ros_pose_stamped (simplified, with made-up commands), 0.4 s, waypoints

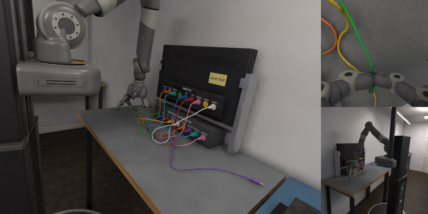R 408 315 64, 3 29 -96, -83 55 14, 0, tips 0 -13 159, 30 94 177, 0 6 162, -30 94 176. Base. Camera 93 -637 391, 43 85 -28, 90 -42 11
pose: {position: {x: 0.4081, y: 0.3146, z: 0.0638}, orientation: {x: -0.460, y: 0.876, z: 0.121, w: 0.081}}
gripper: {position: 0.0000}
thumb: {thumb_x: 0.0000, thumb_y: -0.0130, thumb_z: 0.1586}
index: {index_x: 0.0303, index_y: 0.0942, index_z: 0.1765}
middle: {middle_x: 0.0000, middle_y: 0.0061, middle_z: 0.1617}
ring: {ring_x: -0.0303, ring_y: 0.0940, ring_z: 0.1765}
base: {forward: 0.0000, left: 0.0000, turn_left: 0.000}

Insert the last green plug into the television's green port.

pose: {position: {x: 0.4203, y: 0.2908, z: 0.1362}, orientation: {x: -0.414, y: 0.897, z: 0.123, w: 0.096}}
gripper: {position: 0.0003}
thumb: {thumb_x: 0.0000, thumb_y: -0.0005, thumb_z: 0.1510}
index: {index_x: 0.0303, index_y: 0.0941, index_z: 0.1766}
middle: {middle_x: 0.0000, middle_y: -0.0144, middle_z: 0.1471}
ring: {ring_x: -0.0303, ring_y: 0.0940, ring_z: 0.1766}
